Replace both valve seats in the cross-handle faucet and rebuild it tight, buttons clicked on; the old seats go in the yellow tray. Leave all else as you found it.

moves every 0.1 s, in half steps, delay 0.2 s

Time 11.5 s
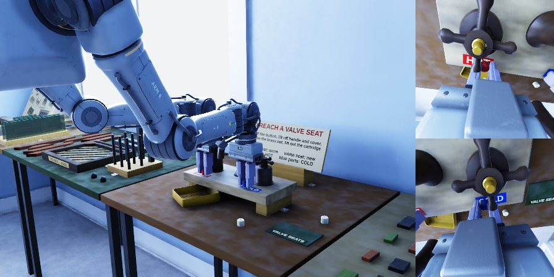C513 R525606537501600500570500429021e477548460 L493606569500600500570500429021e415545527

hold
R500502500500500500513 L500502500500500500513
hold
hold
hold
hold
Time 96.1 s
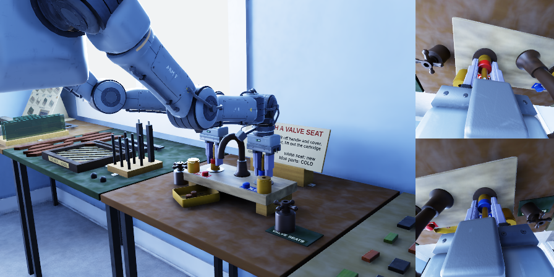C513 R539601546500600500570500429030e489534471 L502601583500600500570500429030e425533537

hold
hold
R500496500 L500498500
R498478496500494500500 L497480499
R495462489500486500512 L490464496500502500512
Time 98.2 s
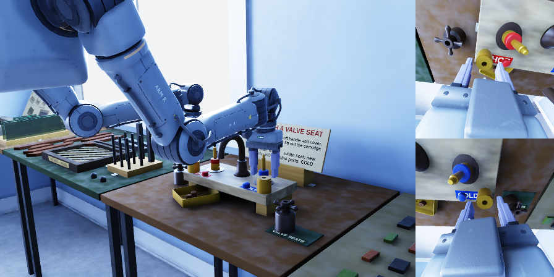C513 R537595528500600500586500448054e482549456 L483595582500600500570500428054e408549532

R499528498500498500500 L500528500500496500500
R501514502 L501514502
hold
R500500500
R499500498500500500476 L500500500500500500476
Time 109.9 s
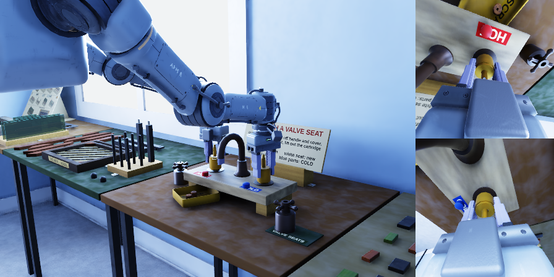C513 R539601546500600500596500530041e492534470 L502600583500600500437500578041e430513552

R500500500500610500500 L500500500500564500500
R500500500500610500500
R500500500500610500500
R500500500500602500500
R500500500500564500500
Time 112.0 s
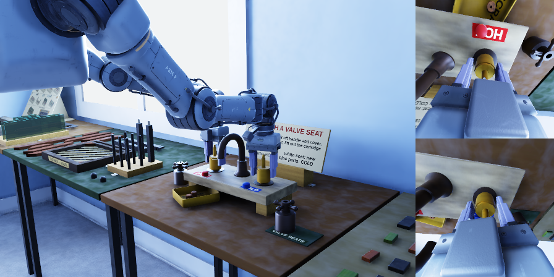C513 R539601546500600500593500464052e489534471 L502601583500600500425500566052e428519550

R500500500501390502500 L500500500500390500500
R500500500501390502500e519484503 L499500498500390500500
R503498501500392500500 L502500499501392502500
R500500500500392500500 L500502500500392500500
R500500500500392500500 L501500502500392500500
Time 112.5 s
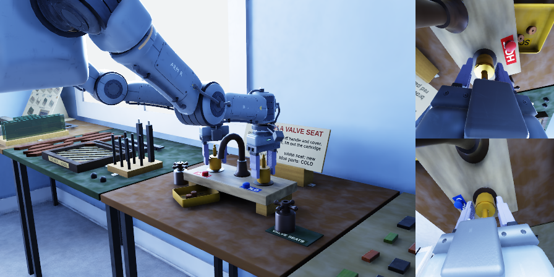C513 R539601546500600500571500570052e495530470 L502601583500600500409500458052e424530544

R500500500500390500500 L500500500501390502500
R500500500500390500500 L500500500501390502500
R500498500501392502500 L502500499502392499500
R500500500499392503500e513464516 L500500500502392499500
R500500500500390500500 L500500500500390500500e519490483
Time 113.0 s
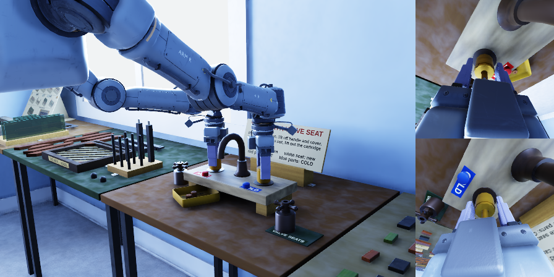C513 R539601546501600500475500597052e502520473 L502601583500600499491499400052e425533538

R498500501500390500500 L500500500500390500500
R502498499500390500500 L501498502501390502500
R501498502500398500500 L499500503501400502500
R501500502500438500500 L498500501500438500500
R500500500500478500500 L499500498
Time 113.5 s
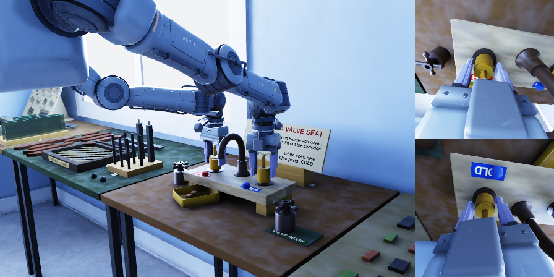C513 R539601546500600500404500527052e504513477 L502601583500600500581500442052e430528535

L500500500500498500500
R500500500500500500478 L500500500501500502478
L500500500
hold
hold
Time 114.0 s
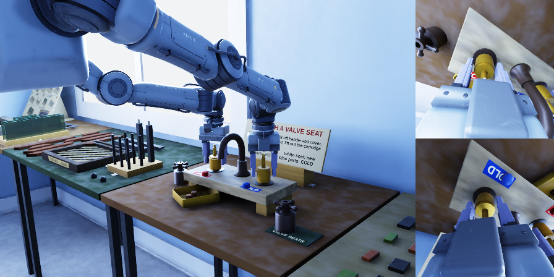C513 R539601546500600500400500509052e504512478 L502601583500600500591500458052e431528535

hold
hold
R500500500500508500500 L500500500499508498500
R500500500500548500500 L501500502499548498500
R500500500500588500500 L501500502500588500500
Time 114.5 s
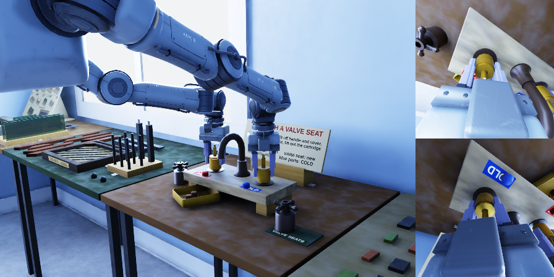C513 R539601546500600500400500510041e504512478 L502601583500600500590500457041e431528535

R500500500500606500500e496526486 L503500501500606500500
R500500500500610500500 L502500499499612498500
R498500501500610500500 L502500499499612498500
R498500501500610500500 L502500499500612500500
R500500500500610500500 L502500499500610500500
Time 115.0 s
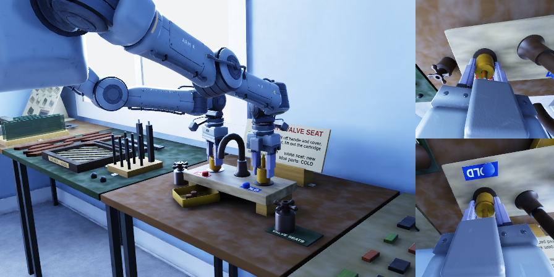C513 R539601546500600500442500582041e503518474 L502601583500600500526500403041e425533537

R500500500500612500500 L502500499500610500500
R500500500500610500500e475544487 L502500499500610500500
R500500500500610500500 L502500499500610500500
R500500500500610500500 L502500499500610500500
R500500500500610500500 L502500499500610500500
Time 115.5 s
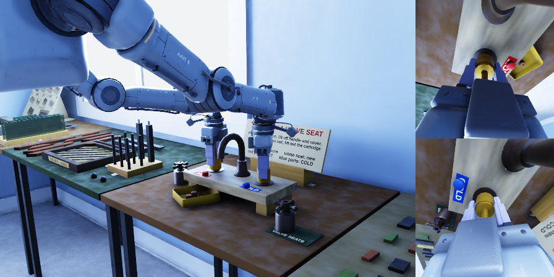C513 R539601546500600500532500595041e499526471 L502601583500600500437500422041e424532541

R500500500500610500500 L502500499500610500500
R500500500500610500500 L501500497500608500500e512466523
R500500500500610500500 L501500497500608500500
R500500500500612500500 L501500497500610500500e516462517
R500500500500612500500 L499500498500610500500
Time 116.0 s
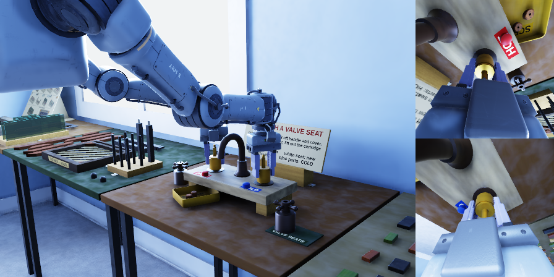C513 R539601546500600500600500510041e491534470 L502601584500600500403500526041e426523549

R500500500500610500500 L499500498500610500500
R500500500500610500500 L499500498500610500500e516468506
R500500500500602500500 L499500498500602500500
R500500500500564500500 L499500498500562500500
L500500500500520500500
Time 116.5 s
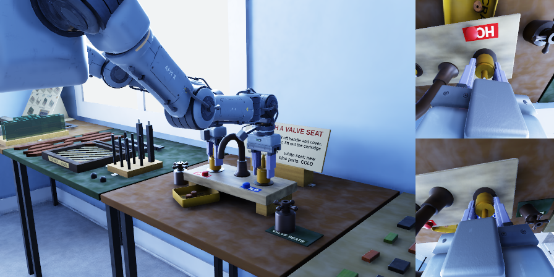C513 R539601546500600500566500425041e488534472 L502601583500600500464500593041e430515552

hold
hold
R500500500500500500511 L500500500500500500511
hold
hold
hold
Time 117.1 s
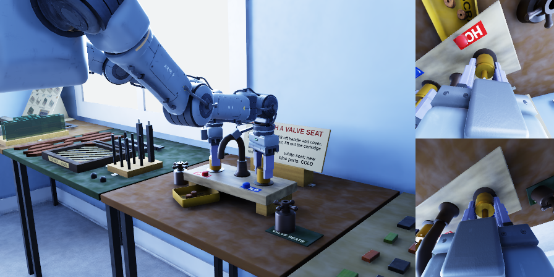C513 R539601546500600500542500409041e487533474 L502601583500600500492500600041e431513552

hold
hold
R500500500500492500500 L500500500500492500500
R500500500500454500500 L500500500500452500500e493514499
R500500500500412500500 L500500500500412500500
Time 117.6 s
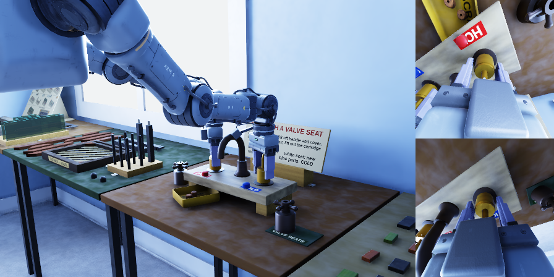C513 R539601546500600500544500410052e487533474 L502601583500600500490500599052e431513552

R499500498500394500500 L499500498500394500500
R499502498500390500500 L500500500500390500500e485534491
R500500500500390500500 L501500502500390500500
R500500500500392500500 L500500500500390500500
R502500499500392500500 L500500500500390500500e487540479
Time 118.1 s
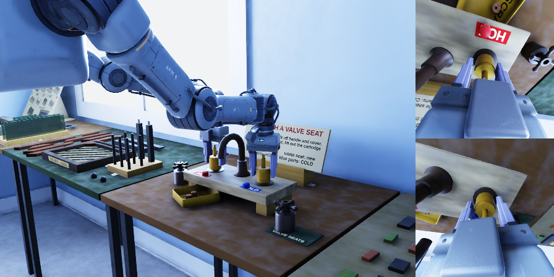C513 R539601546500600500599500484052e490534471 L502601583500600500413500549052e427521550

R500500500500392500500 L499502498500390500500
R500500500500390500500 L500500500500390500500
R500500500498390501500 L501500502500392500500
R501498502499390503500e524470510 L500500500500390500500
R501498502501392502500 L502500499501390502500
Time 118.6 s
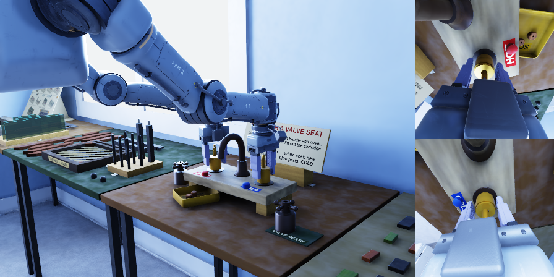C513 R539601546501600500563500578052e497529471 L502601583500600500414500449052e424530544

R499502498500392500500 L502500499501392502500
R502500499500392500500 L500500500500392500500
R500498500501390502500 L500500500500390500500
R498498501501390502500 L500500500500392500500
R500500500500390500500 L500500500500392500500
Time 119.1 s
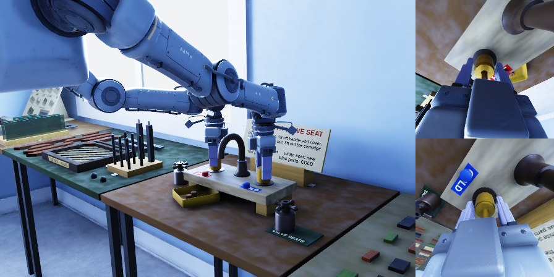C513 R539601546500600500475500597052e501522473 L502601583500600499491499400052e424533539

R500500500500392500500 L500500500501392502500
R500500500500392500500 L500500500501390502500e526476489
R501498502500398500500 L501498502502398499500
R501500502500436500500 L500500500502438499500
R498500501500478500500 L498500501501480502500
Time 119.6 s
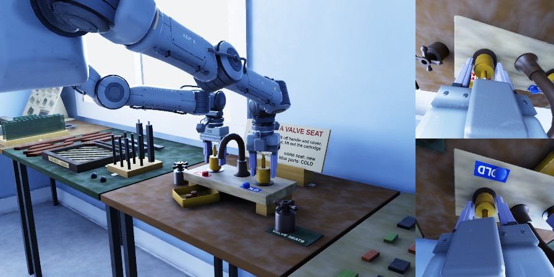C513 R539601546500600500402500519052e504512478 L502601583501600500586499449052e429529535

hold
R501500502500500500478 L500500500500500500478
hold
R499500498
hold
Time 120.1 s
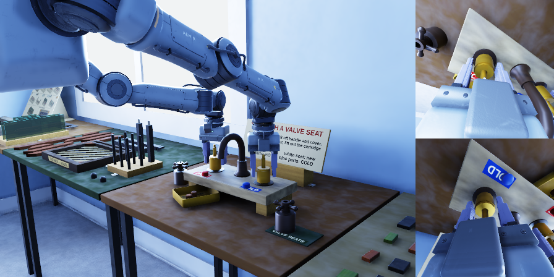C513 R539601546500600500400500509052e503511478 L502601583500600500591500458052e430529535

hold
hold
R500500500500508500500 L501500502500508500500
R500500500500548500500 L501500502500548500500
R498500501500588500500e500520489 L501500502500590500500
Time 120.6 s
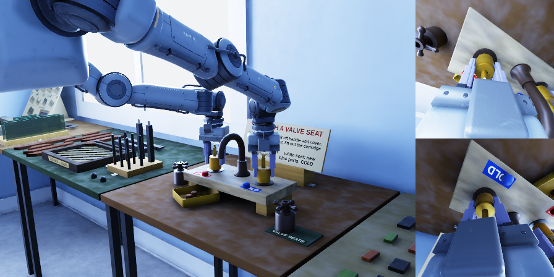C513 R539601546500600500401500511041e504511478 L502601583500600500590500456041e430529535

R498500501500606500500 L501500502500606500500
R500500500500610500500 L503500501500610500500
R500500500500610500500 L503500501500612500500
R501500502500610500500e489536483 L502500499500612500500
R501500502500610500500 L502500499500612500500
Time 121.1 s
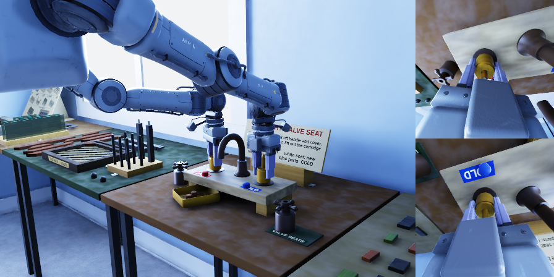C513 R539601546500600500451500587041e503517475 L502601583500600500516500401041e425533538

R500500500500610500500 L502500499500612500500
R500500500500610500500 L502500499500610500500
R500500500500612500500 L502500499500610500500
R500500500500610500500 L502500499500610500500e504482520
R500500500500610500500 L502500499500610500500
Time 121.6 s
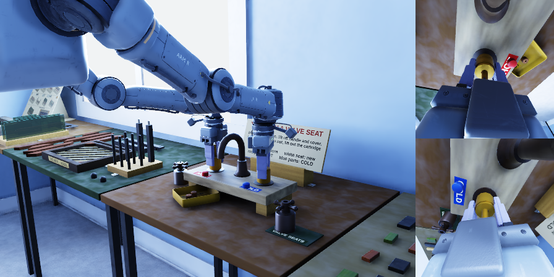C513 R539601546500600500551500586041e498527471 L502601584500600500422500437041e424530543

R500500500500610500500 L501500497500610500500
R500500500500610500500 L501500497500610500500
R500500500500610500500 L501500497500608500500
R500500500500610500500 L501500497500608500500
R500500500500610500500 L501500497500610500500e514468512
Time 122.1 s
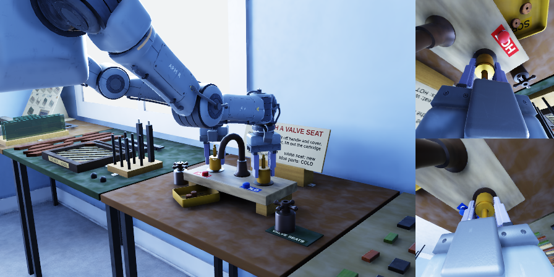C513 R539601546500600500600500509041e492533470 L502601584500600500404500526041e426524548

R500500500500610500500 L499500498500610500500
R500500500500612500500 L499500498500610500500
R500500500500604500500 L499500498500602500500
R500500500500564500500 L499500498500564500500
L499500498500522500500
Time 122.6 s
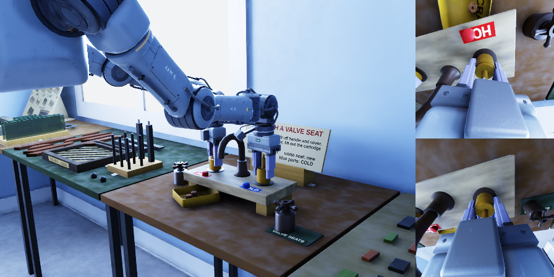C513 R539601546500600500551500414041e487533473 L502601583500600500482500598041e431513552

hold
R498500501500500500500
L500500500500500500500
hold
hold
hold
